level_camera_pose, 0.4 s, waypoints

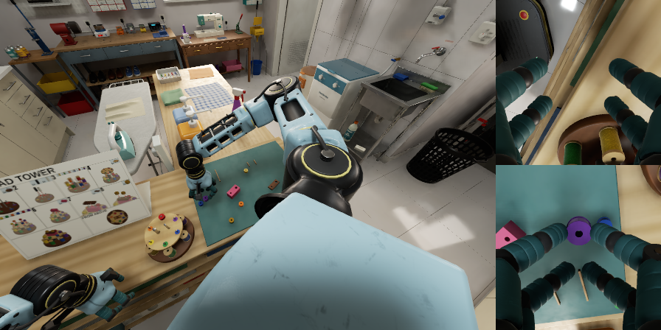R -166 571 325, 1 100 0, -98 1 -22, 17, tips 19 -16 131, 19 17 131, -19 11 129, -19 -11 129. L -374 608 17, 0 100 0, -78 1 62, 48, tips 19 32 131, 19 -32 131, -19 -32 131, -19 32 131. Base. Head -60 50. Camera 685, 0 77 63, 100 0 0
R458643331501600500402501478017t500500500i500500500m500500500r500500500 L407652254500600500422501562048t500500500i500500500m500500500r500500500 B500500500 E500500

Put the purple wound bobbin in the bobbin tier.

R436638316500600500402500479002t500505498i500491497m500499499r500501499 L407652254500600500422500562048r500501500
